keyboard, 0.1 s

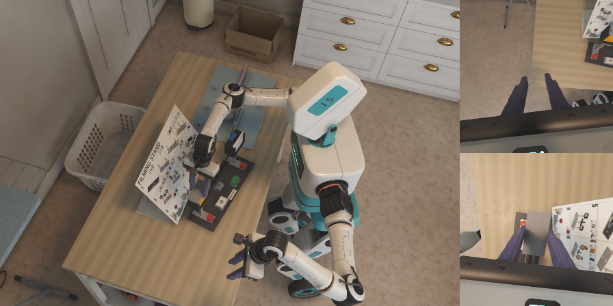R -97 1563 876, -10 98 -18, -88 0 47, 49. L 31 1399 500, -43 90 4, 11 1 99, 39. Base. Camera 1780, 1 83 56, 100 -2 0

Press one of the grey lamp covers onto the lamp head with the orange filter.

R> d1 f2 x10
